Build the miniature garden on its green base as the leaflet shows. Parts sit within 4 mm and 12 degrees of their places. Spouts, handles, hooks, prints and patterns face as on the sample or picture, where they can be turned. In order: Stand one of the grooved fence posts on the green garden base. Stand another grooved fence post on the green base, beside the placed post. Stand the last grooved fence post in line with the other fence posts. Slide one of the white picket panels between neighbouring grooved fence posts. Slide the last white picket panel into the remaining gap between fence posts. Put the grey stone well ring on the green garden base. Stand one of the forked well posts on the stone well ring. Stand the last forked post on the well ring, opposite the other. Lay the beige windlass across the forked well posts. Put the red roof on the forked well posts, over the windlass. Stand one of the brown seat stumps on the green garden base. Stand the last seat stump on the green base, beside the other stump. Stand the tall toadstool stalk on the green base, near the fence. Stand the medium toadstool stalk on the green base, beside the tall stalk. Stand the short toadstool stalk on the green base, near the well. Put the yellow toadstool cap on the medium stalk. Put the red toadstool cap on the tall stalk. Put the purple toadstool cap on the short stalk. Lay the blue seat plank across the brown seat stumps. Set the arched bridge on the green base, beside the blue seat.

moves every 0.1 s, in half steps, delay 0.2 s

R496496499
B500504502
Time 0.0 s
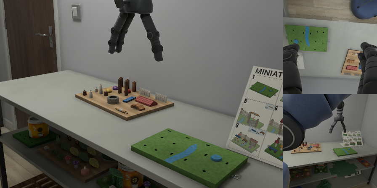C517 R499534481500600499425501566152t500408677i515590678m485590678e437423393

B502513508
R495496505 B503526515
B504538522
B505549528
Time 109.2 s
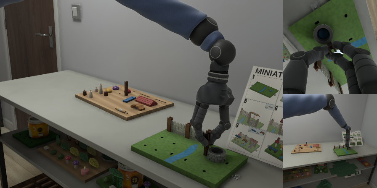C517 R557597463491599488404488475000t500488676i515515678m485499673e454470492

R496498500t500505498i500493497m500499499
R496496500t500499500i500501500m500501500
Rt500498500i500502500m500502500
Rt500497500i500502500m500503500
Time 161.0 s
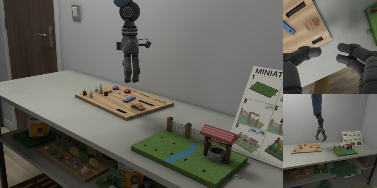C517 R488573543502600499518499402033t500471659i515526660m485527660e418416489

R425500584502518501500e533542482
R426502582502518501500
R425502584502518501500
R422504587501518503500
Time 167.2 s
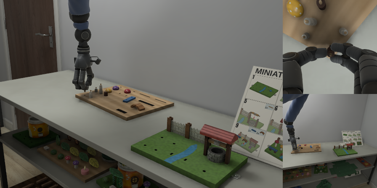C517 R435603606501600500472500404005t500483658i515511660m485512660e443436532

R498482495
R502466488
R512456470
R525454452498502499500e484480434
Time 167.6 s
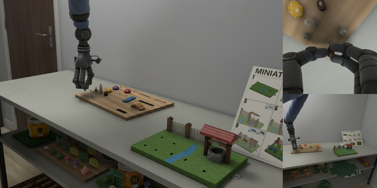C517 R435600605501600500472500404005t500483658i515511660m485512660e442435529

R535458433e482484417
R543464419500502500500t500505497i500495498m500494497e481490402
R550472411t500506497
R550478407m500493497
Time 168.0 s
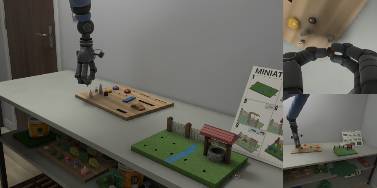C517 R443591591501600500470500404005t500484658i515511660m485512660e438431510

R551482405498502499500i500495498
R554486404e470490431
R554488404498502499500e468488443
R552490403498502499500t500504498i500497498m500496497e469488448
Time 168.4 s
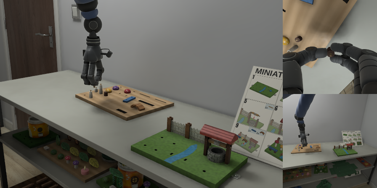C517 R455588571500600500469501405004t500484658i515510660m485511660e431429491

R553492401498502499500t500505498i500496498m500495497
R552492403498502499500t500504498
R554494404498502499500t500505498
R552496403498502499500t500504498
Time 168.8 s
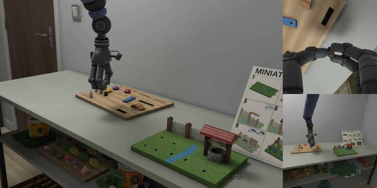C517 R466587550500600501468500405005t500484658i515510660m485511660e424426479

R552496403498502499500
R552496403498502499500
R551498405498502499500
R553500406498502499500
